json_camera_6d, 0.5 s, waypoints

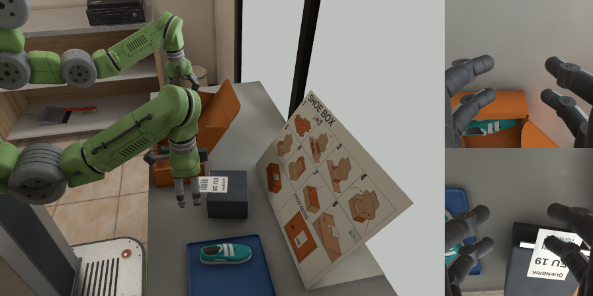R -86 111 737, 1 77 64, -14 -63 76, 54, tips 18 -35 146, 18 35 146, -18 34 146, -18 -35 146. L -142 -194 1080, 11 76 64, 97 -21 8, 48, tips 18 32 147, 18 -32 147, -18 -31 146, -18 31 147. Base. Camera 658, -2 -78 -63
{"right": {"position": [-0.086, 0.111, 0.737], "rotation": [-0.990, 0.099, -0.102, -0.142, -0.629, 0.764], "gripper": 0.054, "thumb": [0.018, -0.035, 0.146], "index": [0.018, 0.035, 0.146], "middle": [-0.018, 0.034, 0.146], "ring": [-0.018, -0.035, 0.146]}, "left": {"position": [-0.142, -0.194, 1.080], "rotation": [-0.196, -0.613, 0.766, 0.975, -0.207, 0.085], "gripper": 0.048, "thumb": [0.018, 0.032, 0.147], "index": [0.018, -0.032, 0.147], "middle": [-0.018, -0.031, 0.146], "ring": [-0.018, 0.031, 0.147]}, "base": [0.000, 0.000, 0.000]}

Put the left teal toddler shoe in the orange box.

{"right": {"position": [0.001, 0.211, 0.653], "rotation": [-0.996, 0.070, -0.061, -0.091, -0.629, 0.772], "gripper": 0.060, "thumb": [0.018, -0.038, 0.146], "index": [0.018, 0.038, 0.146], "middle": [-0.018, 0.039, 0.146], "ring": [-0.018, -0.039, 0.146]}, "left": {"position": [-0.142, -0.193, 1.079], "rotation": [-0.196, -0.613, 0.765, 0.975, -0.206, 0.085], "gripper": 0.048, "thumb": [0.018, 0.031, 0.147], "index": [0.018, -0.031, 0.147], "middle": [-0.018, -0.032, 0.146], "ring": [-0.018, 0.032, 0.147]}, "base": [0.000, 0.000, 0.000]}
